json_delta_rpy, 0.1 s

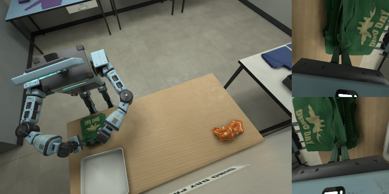R 508 -81 96, -40 22 -89, 91 2 -40, 7. L 513 78 91, -41 -18 -89, -91 7 41, 8. Base. Camera 899 366 1131, -48 11 -87, 34 94 -7

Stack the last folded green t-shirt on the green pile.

{"left": {"grip": 0.04}}
